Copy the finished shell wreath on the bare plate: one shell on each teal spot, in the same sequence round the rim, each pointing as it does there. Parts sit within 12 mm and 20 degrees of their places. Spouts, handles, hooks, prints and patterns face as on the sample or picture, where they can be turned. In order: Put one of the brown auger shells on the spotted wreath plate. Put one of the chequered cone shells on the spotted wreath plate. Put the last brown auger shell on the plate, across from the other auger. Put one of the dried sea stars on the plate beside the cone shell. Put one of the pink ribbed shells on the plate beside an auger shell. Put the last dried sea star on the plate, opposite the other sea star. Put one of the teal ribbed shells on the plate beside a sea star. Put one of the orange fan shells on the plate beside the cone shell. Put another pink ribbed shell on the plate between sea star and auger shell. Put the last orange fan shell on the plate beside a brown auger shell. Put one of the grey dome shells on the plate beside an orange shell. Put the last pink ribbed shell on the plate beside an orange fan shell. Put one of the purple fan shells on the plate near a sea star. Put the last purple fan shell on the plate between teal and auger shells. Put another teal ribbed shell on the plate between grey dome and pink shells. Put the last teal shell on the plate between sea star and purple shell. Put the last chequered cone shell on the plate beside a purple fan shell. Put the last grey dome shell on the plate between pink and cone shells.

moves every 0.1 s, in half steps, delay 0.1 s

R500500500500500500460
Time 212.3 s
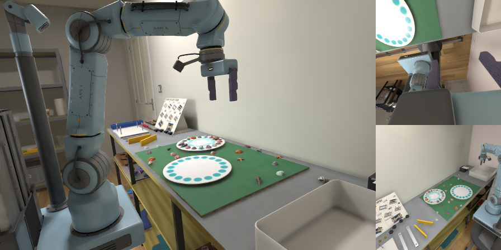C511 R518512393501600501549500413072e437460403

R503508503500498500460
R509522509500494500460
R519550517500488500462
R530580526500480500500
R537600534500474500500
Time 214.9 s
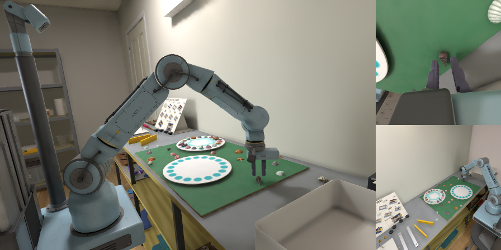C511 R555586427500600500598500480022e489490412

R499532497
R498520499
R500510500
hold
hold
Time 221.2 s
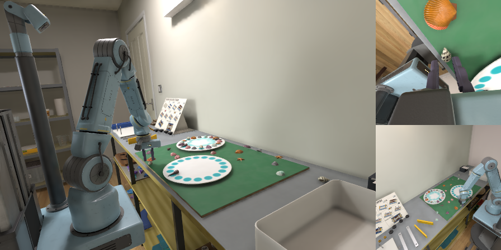C511 R442586487500600501599500514026e436467442

R505528498
R503518499
hold
hold
hold
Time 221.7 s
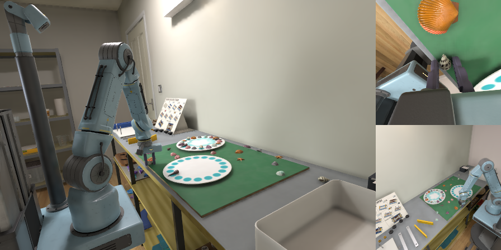C511 R443592487500600501599500514026e438470446

R500500500500500500485
hold
hold
hold
hold
hold
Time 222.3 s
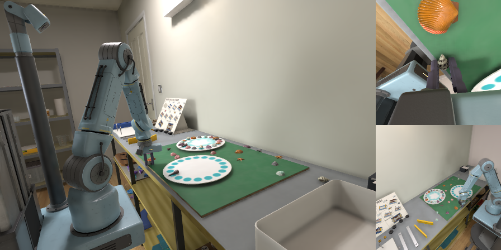C511 R443592487500600501599500514018e438470446

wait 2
R501484498
R507466499500498500500
R524454495502490501500
R546456494504480502500
R575466489505468502500
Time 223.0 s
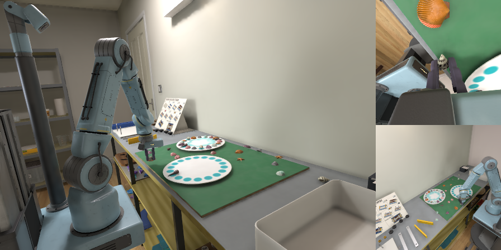C511 R447584486500600502598500520018e438467440

R596480486507460503500
R609494485507454503500
R612504484507452503500
R598518486507458503500
R577528488505468502500
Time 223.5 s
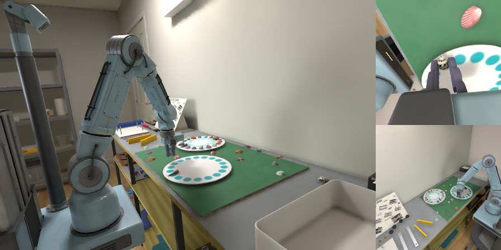C511 R474581483495600507583500555018e452468431

R547530492504480502500
R523526497502488501500
R507518499
R502512501
R500506500
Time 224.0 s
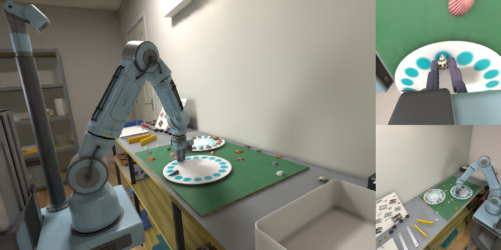C511 R483588481493599509575499567018e464474430

hold
hold
R498500499500500500510
R498500499500500500507
R500500500
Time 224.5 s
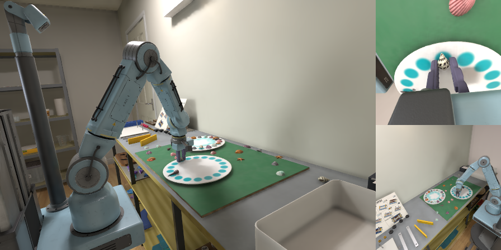C511 R483588481493599509575499567024e464474430

hold
hold
hold
R499484502
R498468505500504500500
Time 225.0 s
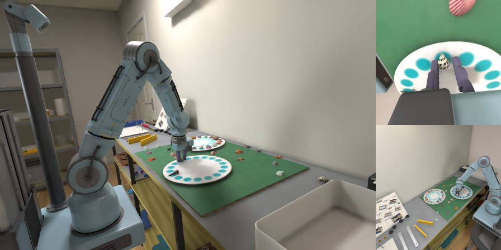C511 R483588481493599509575499566025e464474431

R489464524500512500500
R482470547498520499500
R474482574497534497500
R464488596495544496500
R459494607495550498500
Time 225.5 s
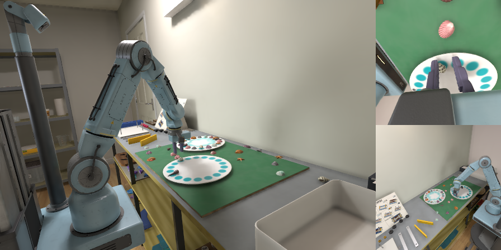C511 R478580494496600509587499550025e458472434

R459496613495552498500
R458500615494554499500
R458504615494552499500
R460510609494550499500
R464516600496546500500
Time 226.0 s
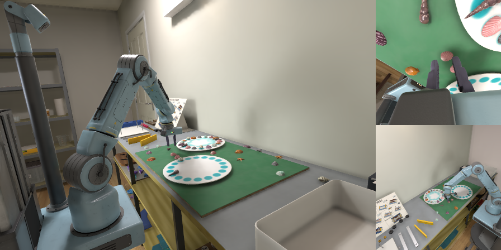C511 R466580524499600503600501504025e450480457

R472522577498538499500
R481524553498526499500
R491518526498512499500
R499512508500504500500
hold
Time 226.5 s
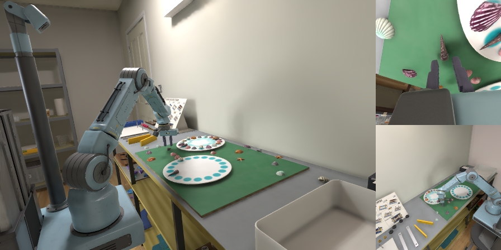C511 R461586540500600500598500479025e445490472

R501502498
hold
R500500500
R500502500
R501516498500504500500
R502528496500510500500
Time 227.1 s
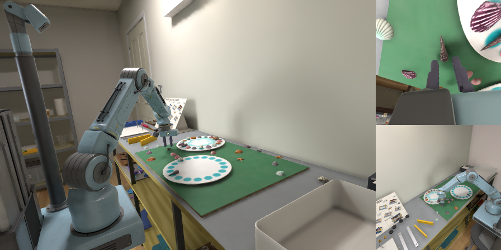C511 R461586539500600501598500478025e445490473

R503528499
R500518500
R500508500
hold
R500500500500500500483
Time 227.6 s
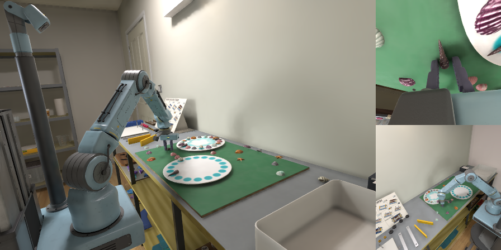C511 R461591539500600501597500474025e446493475

hold
hold
hold
hold
hold
R501484498
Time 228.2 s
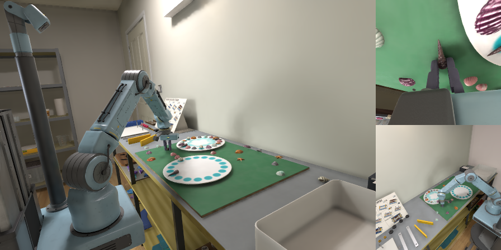C511 R461591539500600501597500474015e446493475

R504466495500502500500
R517454481500508500500
R532454466499516502500
R551464444499524502500
R565476426500532500500
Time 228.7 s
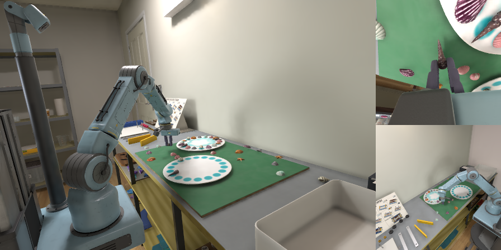C511 R465583535500600501595501468015e446487469

R574486417500536500500
R577490414500538500500
R580494413498538499500
R581494411498538499500
R581498411500538500500
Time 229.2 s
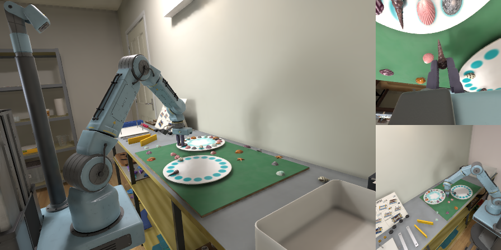C511 R485579513500600501579501439015e451480456

R581500411500538500500
R581504411500538500500
R580506413500538500500
R580508413500538500500
R581514411498536499500
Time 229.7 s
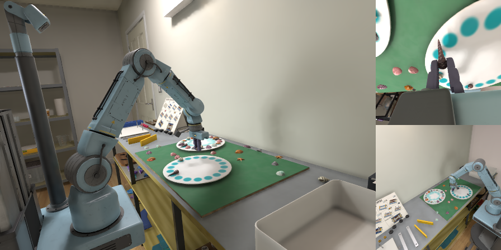C511 R507579489500600501552501415015e459478446

R577524416498534499500
R565530428500530500500
R548530447500524500500
R531526465500514500500
R515520485500506500500
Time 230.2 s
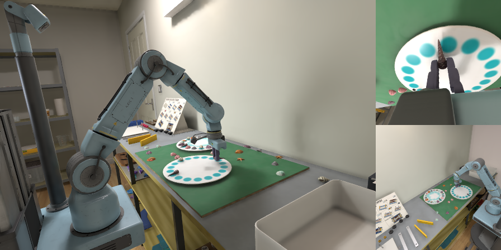C511 R525585469500600501525501403015e470482441

R504512495
hold
hold
hold
R499500502500500500510
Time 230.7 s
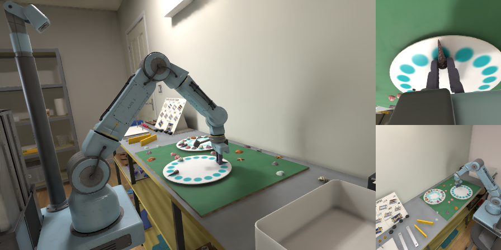C511 R527588467500600501522501403015e472483441

R500500500500500500506
hold
hold
hold
hold
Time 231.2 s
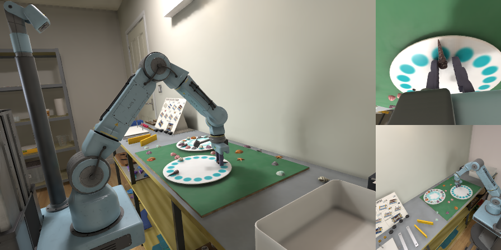C511 R527588467500600501522501403025e472483441

hold
hold
R501484503
R505468504500504500500
R521466512500512500500
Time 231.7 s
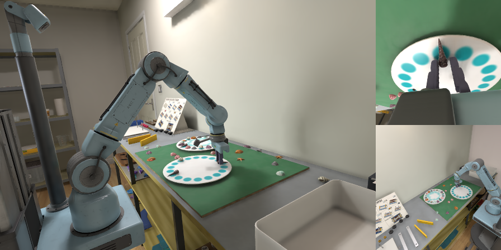C511 R528586467500600501522501403021e472483441

R542474523500522500523
R566486538500534500500
R586492549500546500500
R594504555500550500500
R589512550500546500500
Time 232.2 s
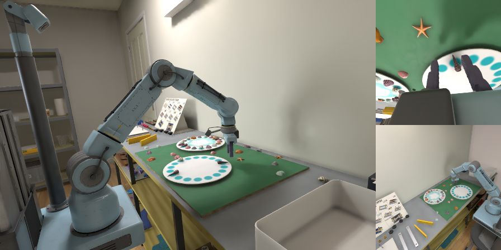C511 R544581476500600501492501400044e476490446

R568518539501536498500
R548524525501526498500
R525518513501514498500
R511512505
R502504501
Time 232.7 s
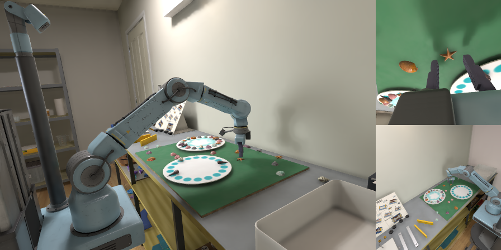C511 R557586484500600501467501405044e487506454

hold
hold
hold
R500518500500498500500
R501532498500494500500
R501532498
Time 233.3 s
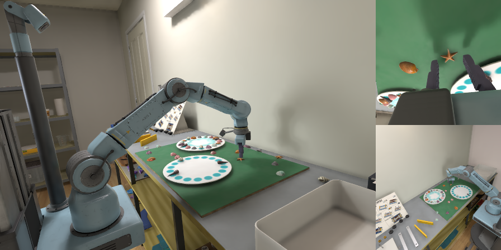C511 R557587484501600501468501405044e487507454

R501516498
R500508500
hold
hold
R500500500500500500482
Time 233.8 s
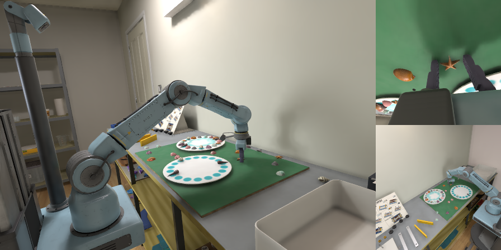C511 R558592484500600501470501405044e488509454

hold
hold
hold
hold
hold
R497484501
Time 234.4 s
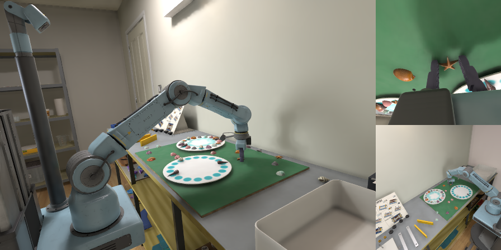C511 R558592484500600501470501405037e488509454

R494466499500502500500
R477454498500508500500
R456454496500514500500
R428462494500524500500
R407474492499532502500e424432508
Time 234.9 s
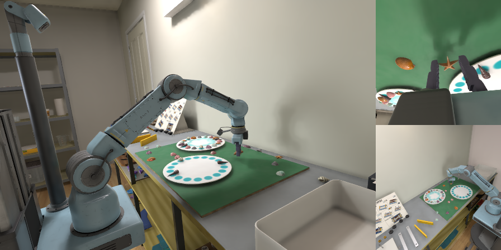C511 R553583484501600501465501406037e483501454

R395486491499536502500
R388490490499536502500
R387494487500536500500
R387498487500538500500
R387502489499538502500
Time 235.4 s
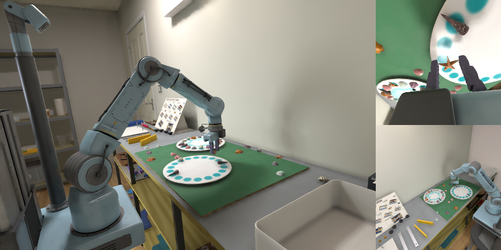C511 R525579481501600502437502423037e461484454

R387504489499538502500
R387508489497538501500
R392514487499536502500
R405522488500530500500
R425528491500524500500
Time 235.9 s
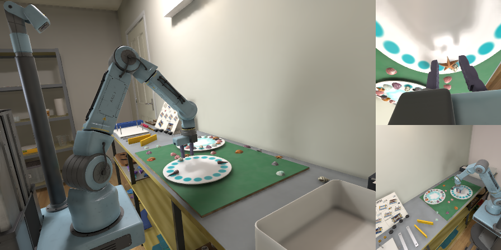C511 R494581478500600501414501450037e441474452

R455530498499514502500
R478528499499508502500
R492520499
R496510498
R500504500
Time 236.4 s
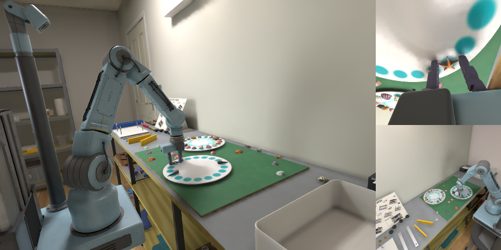C511 R483588476500600501408500462037e437473454

hold
hold
R500500500500500500510
R500500500500500500506
hold
hold
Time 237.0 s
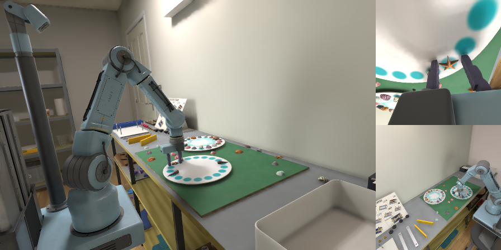C511 R483589476500600501408500462043e437474454

hold
hold
R501484503
R499468506500498500500
R499464522500490500500
R499472541500480500496
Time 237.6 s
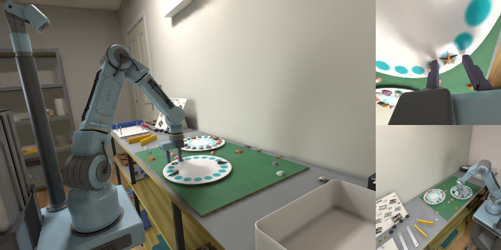C511 R482584477500600501408500460043e436472452

R500482570500470500500
R498492589501462498500
R497504595500458500500
R497510591500458500500
R499518572500468500500
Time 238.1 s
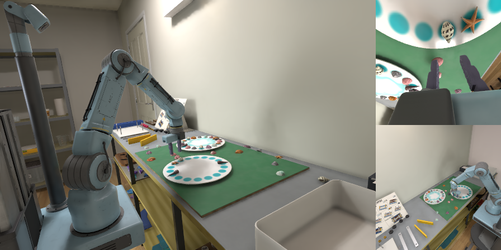C511 R482582498500600501426500433039e435476458

R499522548500478500500
R500518524
R499512508503496499500
R499504502
R500502500500500500500
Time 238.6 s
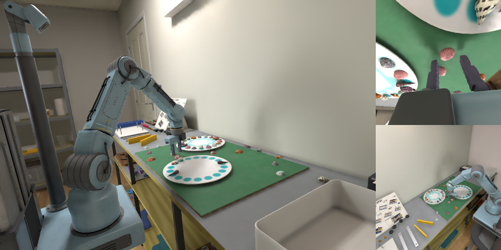C511 R481586507500600501436501423039e437481465

hold
hold
R499514502500494500500
R498530504500490500500
R499530502500492500500
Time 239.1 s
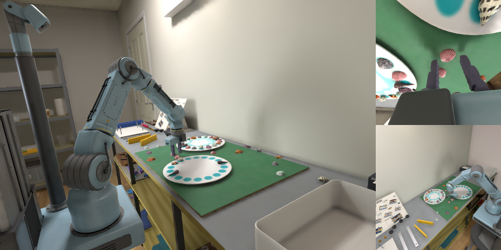C511 R481588507500600501438501421039e438482466

R500518500
hold
hold
R500500500500500500485
hold
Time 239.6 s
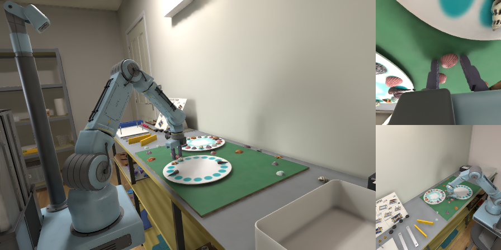C511 R481592508500600501440501420039e439484468

hold
hold
hold
hold
R501484498500500500490
R501466494500502500500
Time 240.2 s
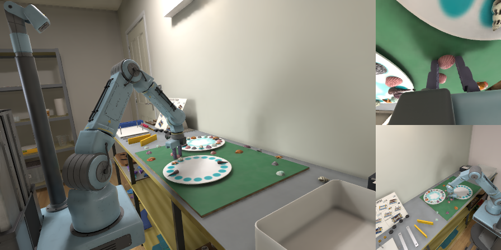C511 R481591508500600501440501420031e439484468

R502454475500504500500
R504454451500506500500
R505464424500512500500
R507478400500516500500
R508490388500516500500
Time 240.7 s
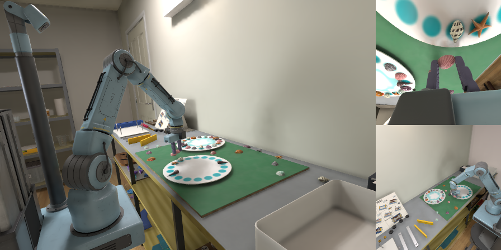C511 R483581495500600501435501424030e436476458

R509494380500516500500
R509498380497516501500
R509502380497518501500
R509506381500518500500
R507510385500516500500
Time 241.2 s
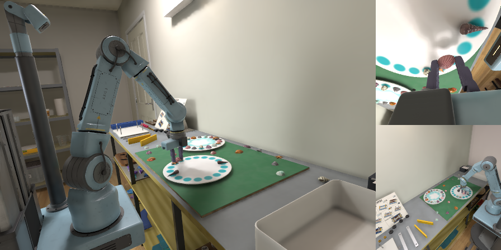C511 R485580462500600501424501436030e437467441

R507518400500514500500
R506526422498512499500
R504530451498508499500
R502528477
R501518492
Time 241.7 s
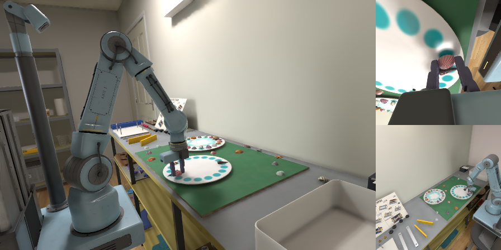C511 R487586441501600501417501444030e443466433

R501512498
hold
hold
hold
R500500500500500500510
R500500500500500500507
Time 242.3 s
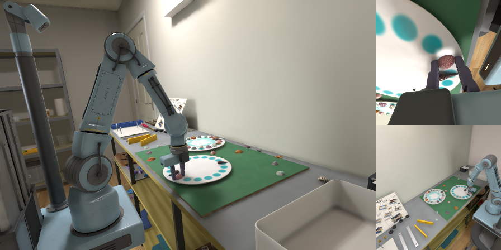C511 R487588441501600500417501444030e445467434

hold
hold
hold
hold
R502482501
R505468502500498500500
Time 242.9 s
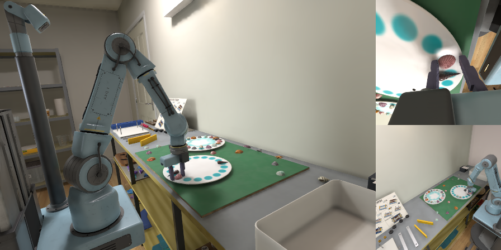C511 R487588441501600500417501444037e445467434

R521466507498492499500
R545474513495484498476
R569480522492474494500
R586486527492466492500
R601490534491462490500
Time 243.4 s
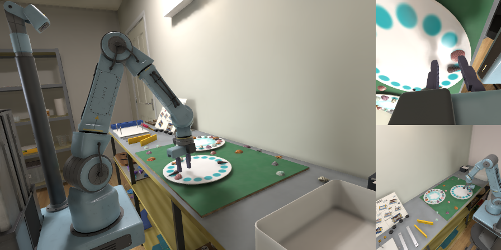C511 R496581444503600497424501435031e444467435

R605490533491460490500
R605490533492458488500
R605492533493458486500
R605494535493458486500
R606494536495458487500
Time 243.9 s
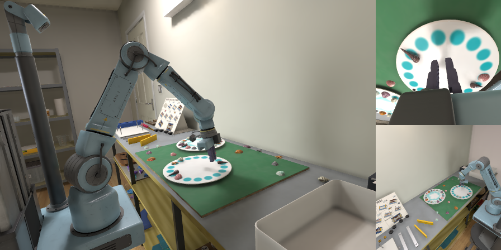C511 R524578453515599493454501411013e456474442

R607498534497458488500
R605500533498458486500
R604502533498460484500
R603502534500460485500
R603504534502458486500
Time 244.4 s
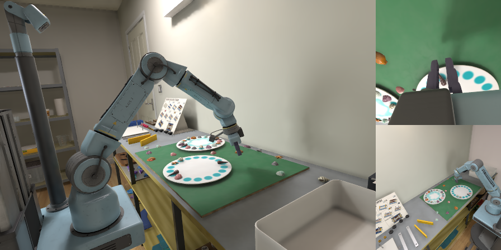C511 R552577462529596498491500400013e471485444

R601508534502458486500
R602508532505458485500
R601510534505458485500
R596510529506462487500
R588512528506464487500
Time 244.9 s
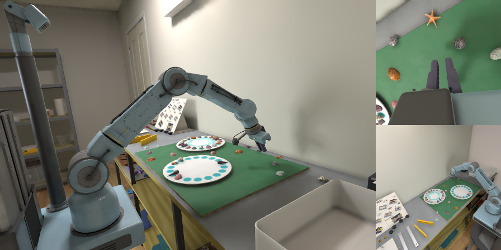C511 R580579471539591513530501405013e490499439

R568516519507472490500
R543520512505480493500
R523516508
R513508506501496498500
hold
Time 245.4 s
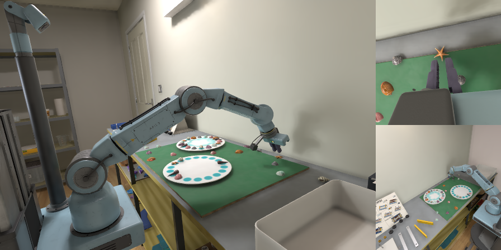C511 R595583476541587525551501414013e502514434

hold
hold
R505500502501510498500
R513498506502520496500
R524498511502536495500
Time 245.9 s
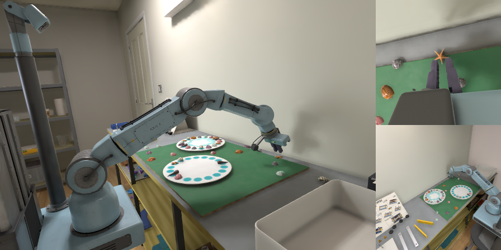C511 R597583476544587524547501412013e502515435

R535500509503550493500
R541500511502558490500
R541500511502558490500
R528502510500548491500
R516508507501534494500
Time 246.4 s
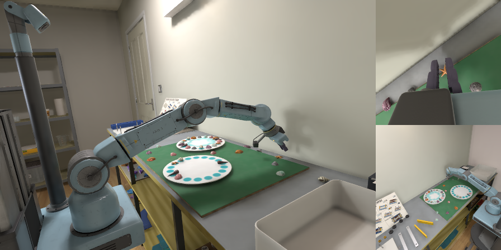C511 R606583479556583502502501400013e502528449

R509506504500518496500
R509506500
hold
hold
hold
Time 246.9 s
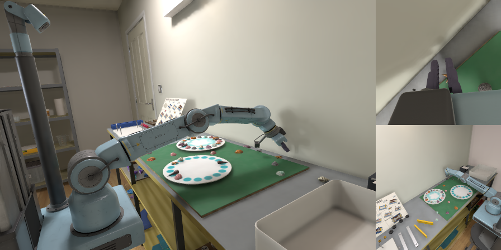C511 R608584480557582496491501400013e504538451

hold
R485502494502500510500
R471506487503500519500
R477516488502500516500
R488532493
R495532496
